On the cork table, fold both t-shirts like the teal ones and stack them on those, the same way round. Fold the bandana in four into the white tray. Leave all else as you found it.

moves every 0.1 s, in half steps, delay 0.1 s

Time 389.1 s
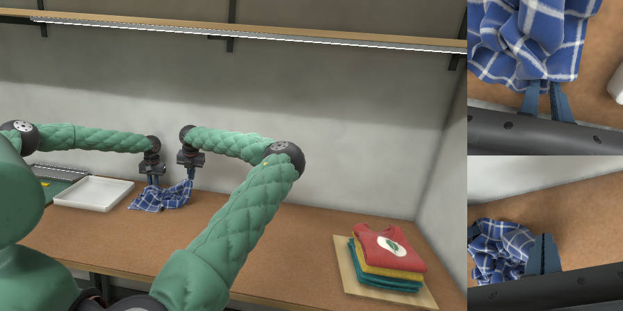C520 R465644559501596527599503485002e540573443 L420669576502600506401501515016e339582477

hold
L499504498500500500495
hold
hold
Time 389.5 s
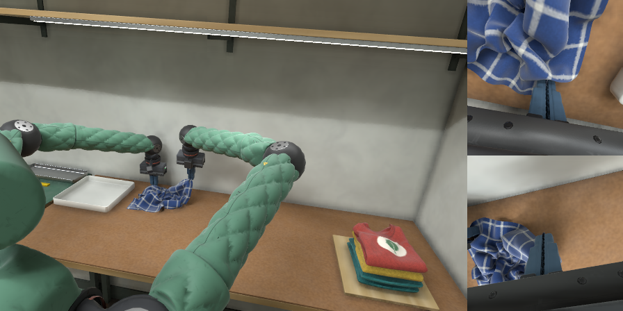C520 R465644559501596527599504485002e540573443 L421669575502600507401501515002e339582477

hold
hold
L499494496504500499500
L497484493509500498500
L496474491511500498500
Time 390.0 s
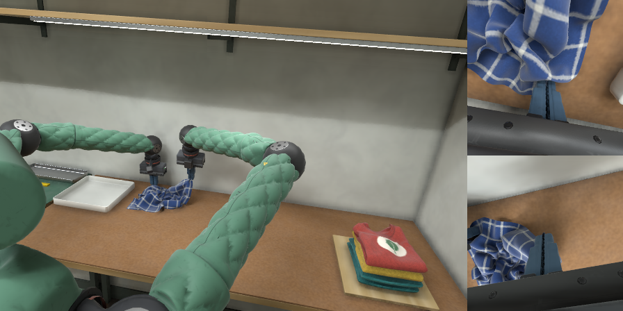C520 R465644559501596527599504485002e540573443 L421668575503600508401501515002e339581477

L496468491509500498500e497490495
L496468493509500498500
L496468493509500498500
L495466488509500498500
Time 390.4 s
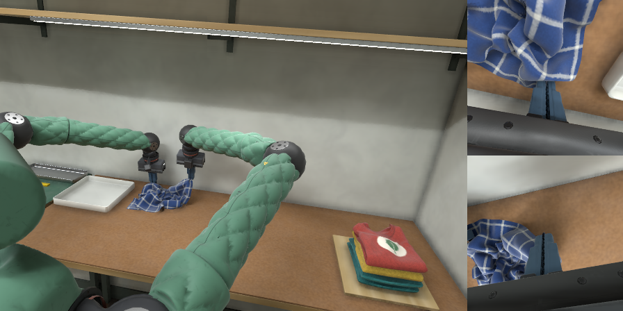C520 R465644559501596527599504485002e540573443 L420663574504599515401501515002e335575475

L493460484507500497500
L490456481507500497500e489486493
L488454481507500497500e488482491
L490454481507500497500
